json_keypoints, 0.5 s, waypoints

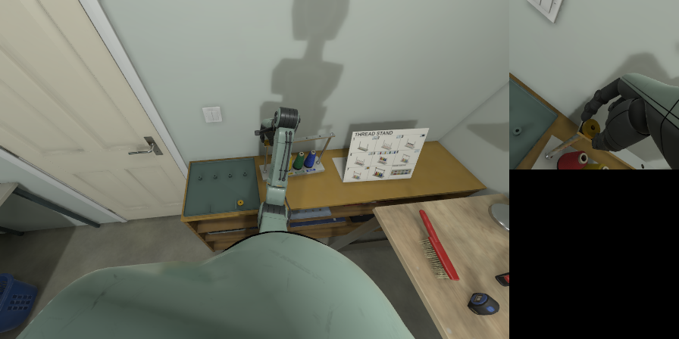R 670 217 279, 2 2 -100, 82 58 3, 1, tips 1 42 148, 38 71 150, 8 53 84, -13 50 74. Base. Head 24 54. Camera 97 30 865, 54 24 -81, 41 -91 0
{"arm": {"points": [667.1, 215.3, 399.3, 661.4, 211.2, 279.1, 678.4, 223.2, 279.7], "thumb": [1.4, 42.5, 148.4], "index": [37.8, 71.3, 149.9], "middle": [8.4, 53.5, 83.8], "ring": [-13.4, 50.5, 73.8]}, "base": [0.0, 0.0, 0.000], "head": [0.420, 0.937]}

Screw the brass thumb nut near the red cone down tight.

{"arm": {"points": [667.2, 215.2, 399.7, 661.9, 211.3, 279.4, 678.2, 222.8, 280.0], "thumb": [15.0, 44.1, 146.6], "index": [28.1, 68.9, 147.6], "middle": [8.4, 53.5, 83.5], "ring": [-13.3, 50.5, 73.2]}}
